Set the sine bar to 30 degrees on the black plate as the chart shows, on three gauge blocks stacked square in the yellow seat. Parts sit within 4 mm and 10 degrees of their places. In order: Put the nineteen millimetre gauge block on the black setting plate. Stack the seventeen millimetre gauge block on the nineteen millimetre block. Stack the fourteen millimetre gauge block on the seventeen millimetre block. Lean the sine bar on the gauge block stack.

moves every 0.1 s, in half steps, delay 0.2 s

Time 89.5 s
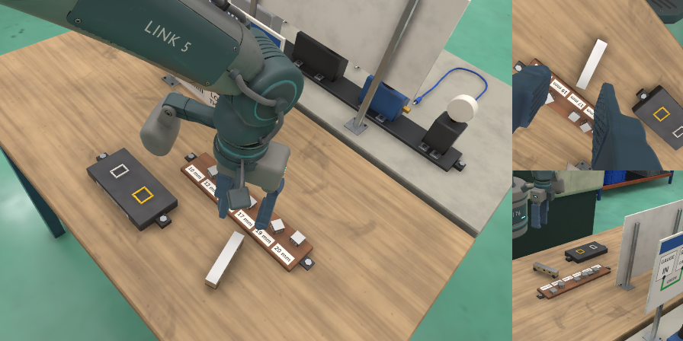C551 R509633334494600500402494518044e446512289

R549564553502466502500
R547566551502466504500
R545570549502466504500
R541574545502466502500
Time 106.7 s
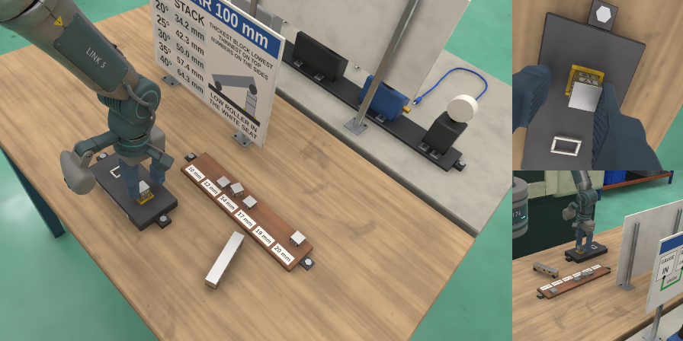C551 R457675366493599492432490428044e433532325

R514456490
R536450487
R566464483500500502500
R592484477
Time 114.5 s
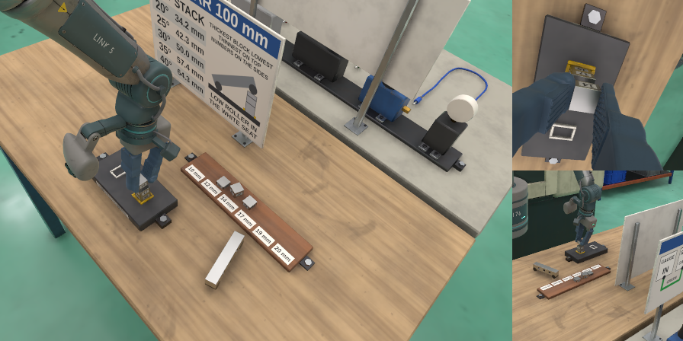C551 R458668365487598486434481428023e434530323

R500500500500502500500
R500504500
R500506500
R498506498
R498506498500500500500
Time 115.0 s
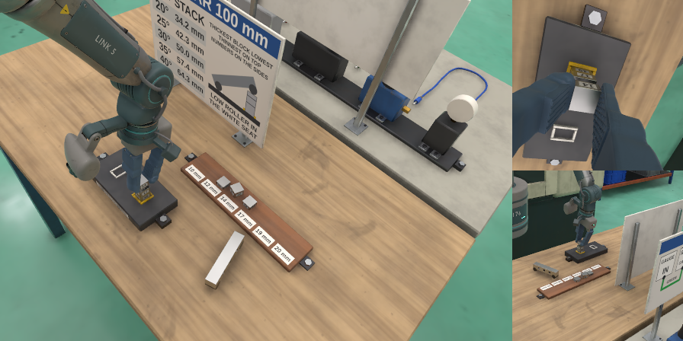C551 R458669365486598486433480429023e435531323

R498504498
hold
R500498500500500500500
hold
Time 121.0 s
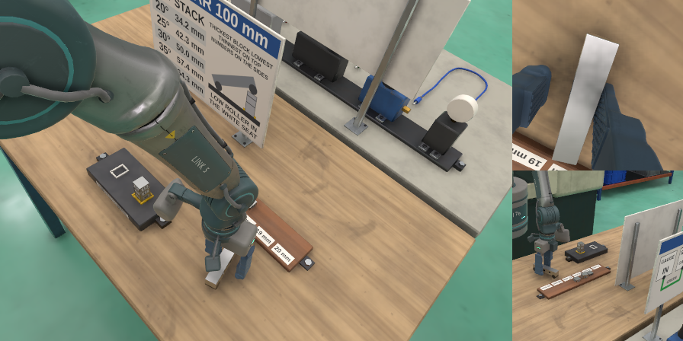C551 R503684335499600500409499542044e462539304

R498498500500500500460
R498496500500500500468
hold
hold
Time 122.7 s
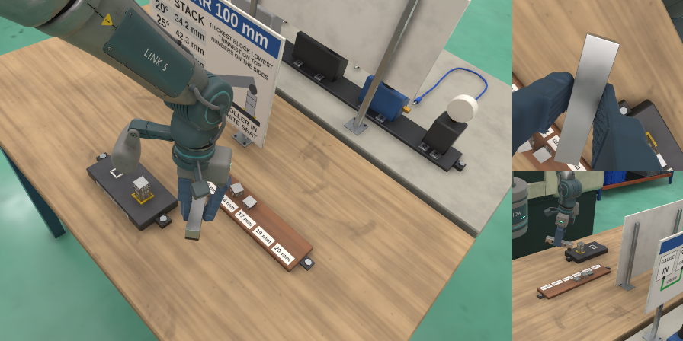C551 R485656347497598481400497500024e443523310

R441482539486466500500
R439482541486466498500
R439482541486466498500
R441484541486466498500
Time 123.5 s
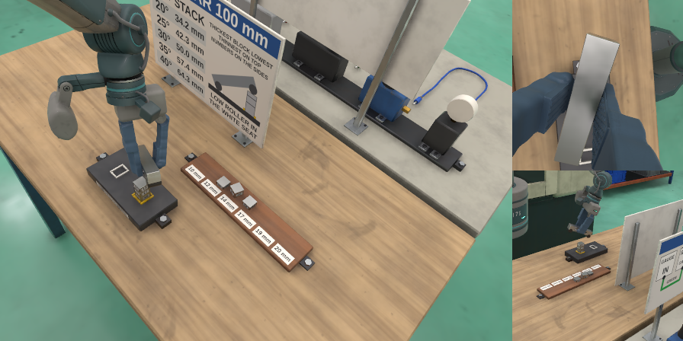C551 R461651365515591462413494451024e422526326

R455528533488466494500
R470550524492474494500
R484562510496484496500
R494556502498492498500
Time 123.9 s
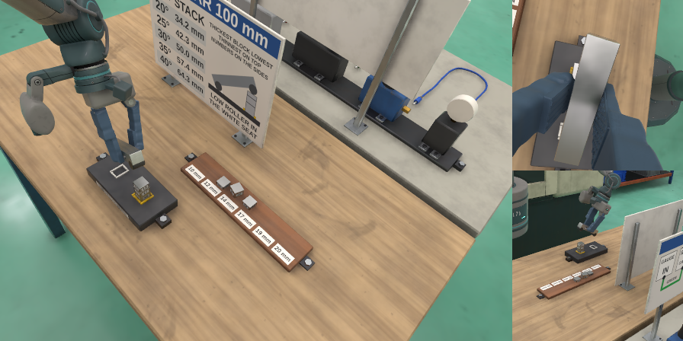C551 R451657372529586458427492432024e413533334

R500538498
R500516498
R500502496
hold
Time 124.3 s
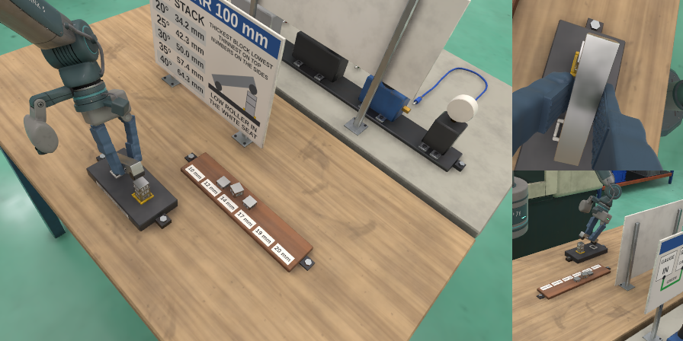C551 R451667372531585458429492430024e413540338

hold
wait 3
R502494496
hold
R502494498
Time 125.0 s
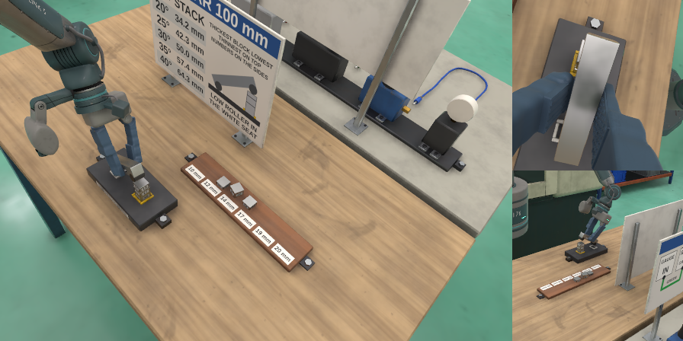C551 R451667372531585458429492430024e413540338

hold
hold
R500500498500500496500
R500502500500502494500
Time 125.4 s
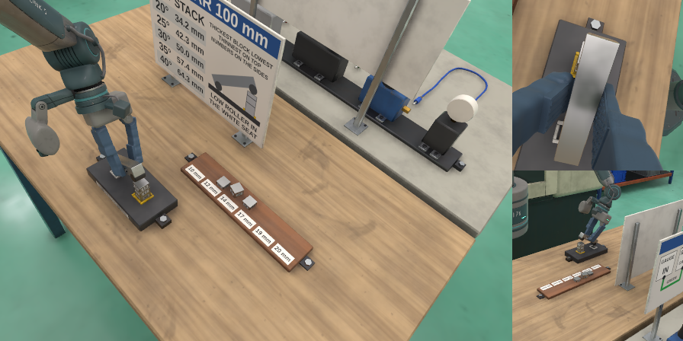C551 R451667372531585459429492430024e413540338

R500504500
R500502500
R502502500
R504500500
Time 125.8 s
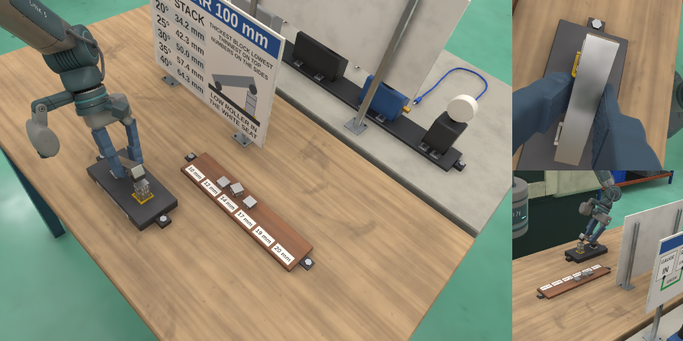C551 R451669372533585458428493431024e413542339

R504504498508496496500
R500504496514492492500
R500500498512494494500
R500498498504498498500
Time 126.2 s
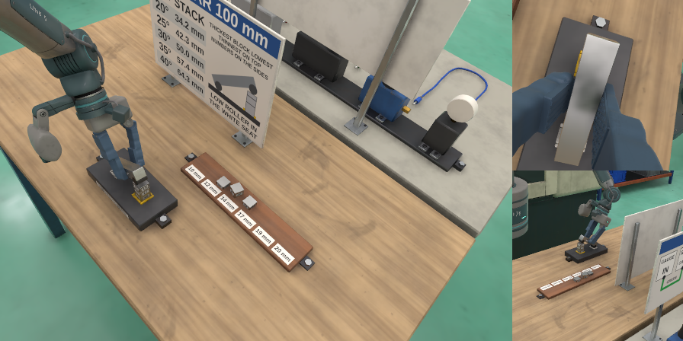C551 R452671372537586464430499428024e412540338

hold
R500496498
R500500498500500498540
R500500498500500498540
R500500498500500500540
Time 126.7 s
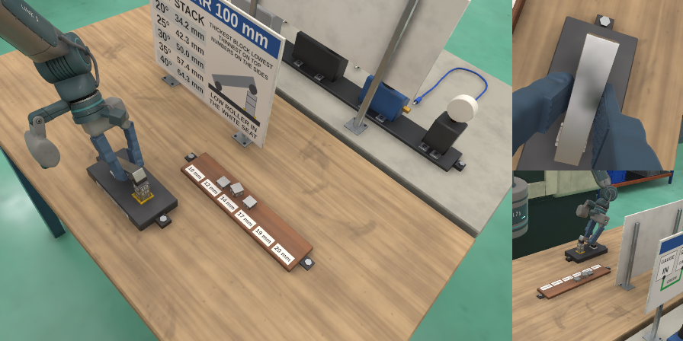C551 R452671372537586466431501427024e412539338

R500500498500500500540
R500500498500500498540
R500498498500500498540
R500498498500500498540
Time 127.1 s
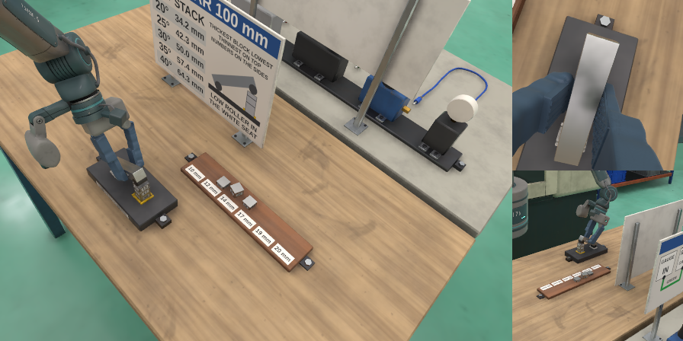C551 R452671372537586466431500427024e412539338

R500498498500500500540
R500498498500500500527
hold
hold
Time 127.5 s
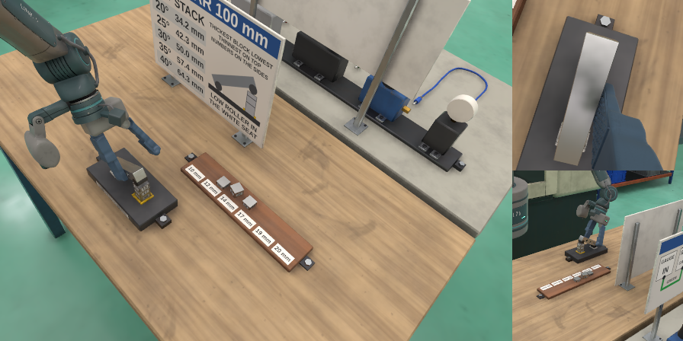C551 R451671373537586466431501427082e412540338

hold
R500496496
R496488496
R494474496
R494448496
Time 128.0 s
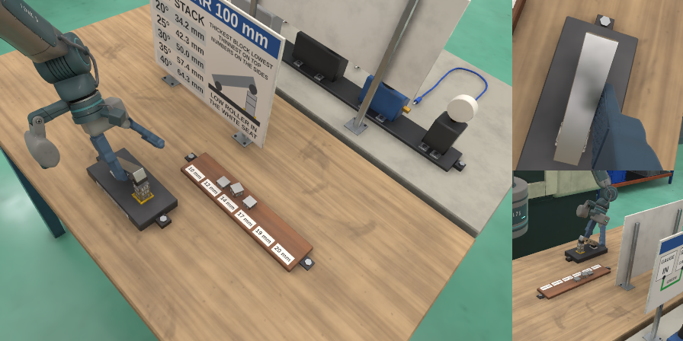C551 R451670372537586466431501427090e412539338

R498426496502500502500
R500418490510500510500
R502422482518500520500
R505428466522502526500
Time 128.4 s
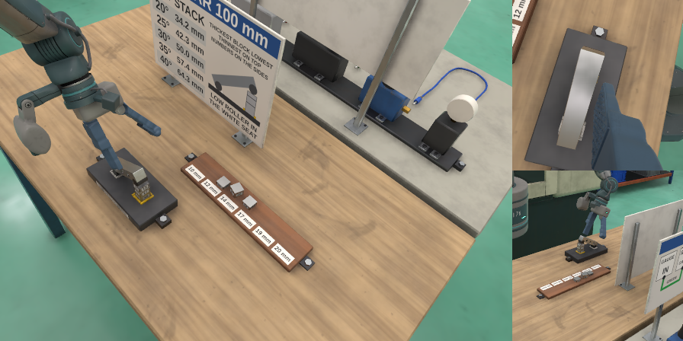C551 R450657372535588469432501427090e411528331

R507436454524502526500
R507446444524500526500
R507452440524500526500
R507460442522502524500
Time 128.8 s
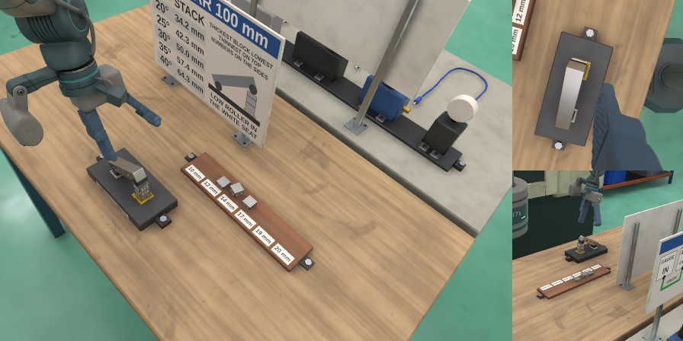C551 R451643363517597485431500427090e415510313

R505466448518502520500
R503476462514500516500
R500484476508500510500
R500492488
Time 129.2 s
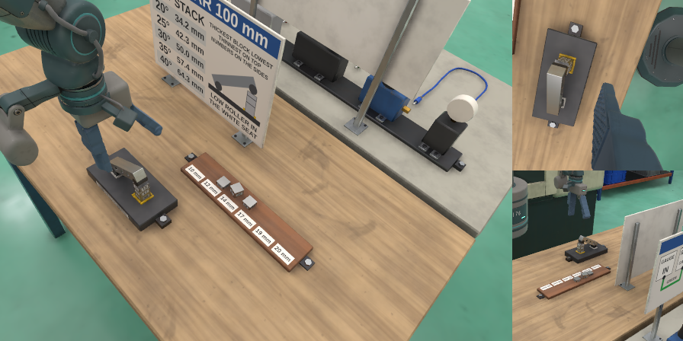C551 R453636353502600499431500428090e418501298

hold
R498498498500500500500
hold
hold
hold
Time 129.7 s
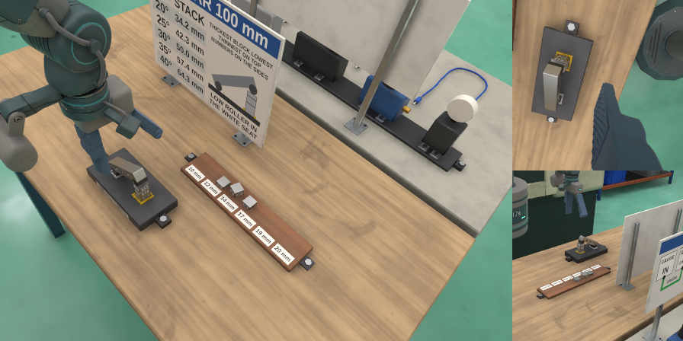C551 R453636351500600500431500428090e418501297

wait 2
R498498500
hold
R498498498
hold
R498498498
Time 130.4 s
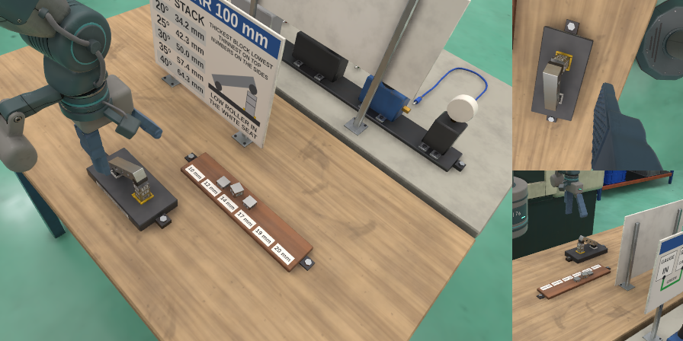C551 R453636351500600500431500428090e418501297

hold
hold
hold
hold
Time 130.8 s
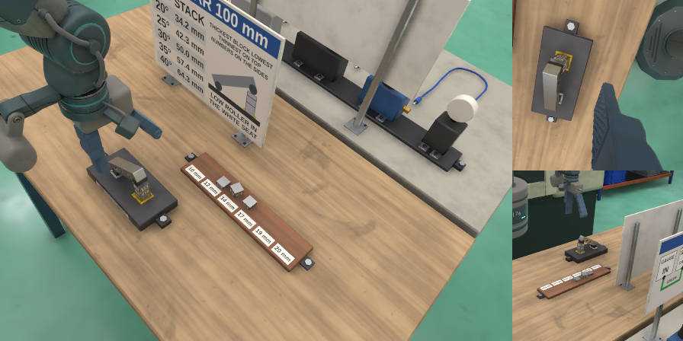C551 R453636351500600500431500428090e418501297

hold
hold
hold
hold
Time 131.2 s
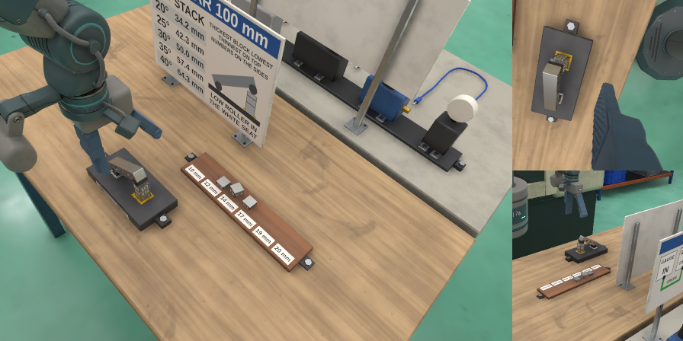C551 R453636351500600500431500428090e418501297

done
